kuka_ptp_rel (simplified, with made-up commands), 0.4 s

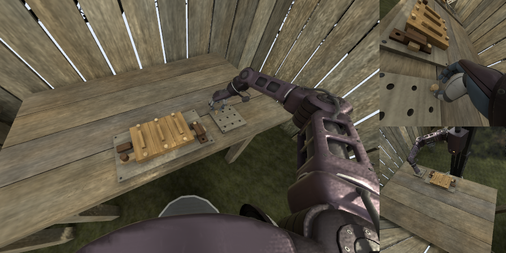R joints 80 43 -93 66 122 -61 -69, 563 -179 59, 0 0 -100, 17 98 0, 26, tips 13 21 104, 20 59 105, 6 58 105, -9 34 55, -18 33 50. Torso joints 646. Base. Camera 123 -8 536, 58 -4 -82, -7 -100 0

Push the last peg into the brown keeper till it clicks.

PTP_REL {A1 -2.11, A2 -0.81, A3 0.56, A4 -1.52, A5 -0.27, A6 0.88, A7 -1.50}
GRIP(19.9)
SET_thumb({thumb_x -0.7, thumb_y 1.3, thumb_z 0.0})
SET_index({index_x 0.2, index_y -0.8, index_z 0.0})
SET_middle({middle_x 0.0, middle_y -0.7, middle_z 0.0})
SET_ring({ring_x 0.1, ring_y 0.2, ring_z -1.7})
SET_little({little_x 0.8, little_y -0.8, little_z 0.1})
